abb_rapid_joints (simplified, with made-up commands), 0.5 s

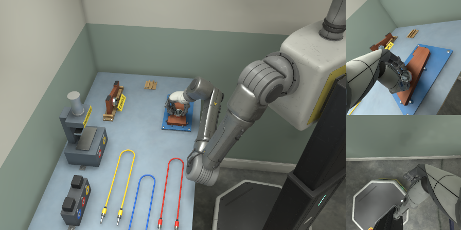R joints -41 48 -38 105 14 -32 114, 81 -330 632, -5 72 -69, 26 -66 -70, 104, tips 9 -10 133, 25 112 135, 6 113 135, -11 113 131. L joints 1 27 -36 125 -12 -93 65, 470 247 866, 0 1 -100, -91 -42 0, 36, tips 15 -26 134, 25 -77 135, 7 -78 135, -11 -73 132. Torso joints 826. Base. Camera -371 835 1904, 58 -38 -72, -55 -83 0
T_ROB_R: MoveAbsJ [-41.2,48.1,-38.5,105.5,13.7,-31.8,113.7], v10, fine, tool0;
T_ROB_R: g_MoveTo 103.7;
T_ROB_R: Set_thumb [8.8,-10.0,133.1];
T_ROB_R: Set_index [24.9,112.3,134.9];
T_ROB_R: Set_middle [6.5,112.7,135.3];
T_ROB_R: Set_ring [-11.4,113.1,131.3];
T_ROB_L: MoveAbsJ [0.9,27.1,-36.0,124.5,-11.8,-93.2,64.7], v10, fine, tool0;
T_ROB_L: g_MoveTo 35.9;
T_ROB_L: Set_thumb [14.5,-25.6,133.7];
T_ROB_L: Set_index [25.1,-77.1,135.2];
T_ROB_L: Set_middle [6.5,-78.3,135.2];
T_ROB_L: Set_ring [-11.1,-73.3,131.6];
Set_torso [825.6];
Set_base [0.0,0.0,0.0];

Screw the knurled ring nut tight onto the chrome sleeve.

T_ROB_R: MoveAbsJ [-41.2,48.2,-38.5,105.6,13.7,-31.9,113.8], v10, fine, tool0;
T_ROB_R: Set_index [24.9,112.2,134.9];
T_ROB_R: Set_middle [6.5,112.7,135.4];
T_ROB_R: Set_ring [-11.4,113.0,131.4];
T_ROB_L: MoveAbsJ [7.4,56.9,-42.1,127.2,31.4,-52.9,22.6], v300, fine, tool0;
T_ROB_L: g_MoveTo 20.9;
T_ROB_L: Set_thumb [17.2,-55.0,124.0];
T_ROB_L: Set_index [23.6,-60.3,131.0];
T_ROB_L: Set_middle [6.5,-67.4,132.0];
T_ROB_L: Set_ring [-11.1,-72.3,131.6];
Set_base [0.0,0.1,0.0];
